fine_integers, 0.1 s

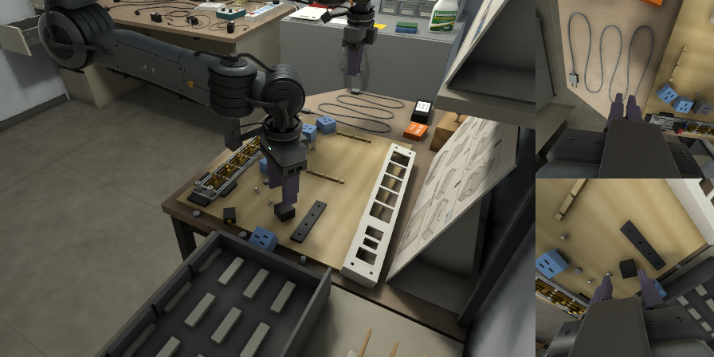R 337 -175 75, 0 0 -100, 84 -55 0, 48. L 301 298 143, 0 0 -100, 0 -100 0, 10. Base. Camera 594 -638 531, -41 66 -63, 86 51 -3
33714,-17478,7455,27622,14930,44,4843,30076,29759,14296,-31398,11,25,989,0,0,0

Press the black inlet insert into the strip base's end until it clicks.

33465,-17328,7509,25040,18967,49,4843,30060,29742,14287,-31398,10,24,995,-17,10,0
